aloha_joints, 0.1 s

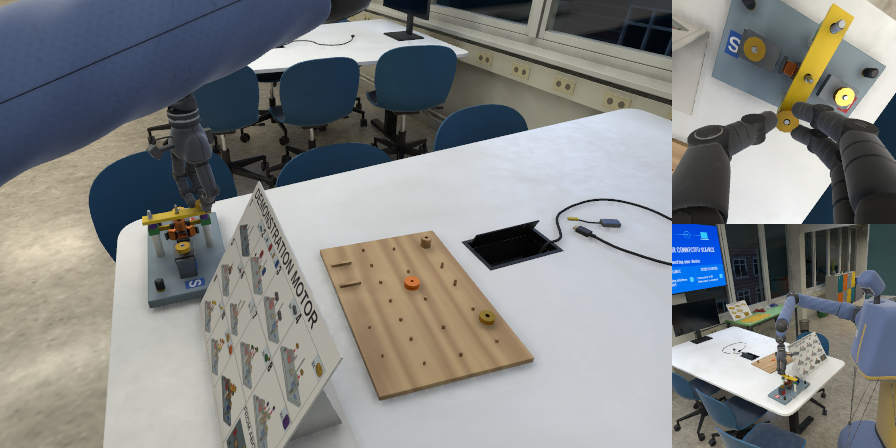R joints 106 23 -109 110 -73 9 103, 696 -25 148, 1 0 -100, 30 95 1, 15, tips 0 -19 175, 15 18 177, -15 19 177. Torso joints 620. Base. Camera 123 -710 650, 71 43 -56, 51 -86 -1
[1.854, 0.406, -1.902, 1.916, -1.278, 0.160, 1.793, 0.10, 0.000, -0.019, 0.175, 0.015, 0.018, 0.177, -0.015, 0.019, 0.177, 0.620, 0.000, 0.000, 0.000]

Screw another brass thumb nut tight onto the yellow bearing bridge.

[1.835, 0.409, -1.874, 1.915, -1.306, 0.150, 2.219, 0.00, 0.000, 0.004, 0.164, 0.015, 0.003, 0.170, -0.015, -0.001, 0.169, 0.620, 0.000, 0.000, 0.000]
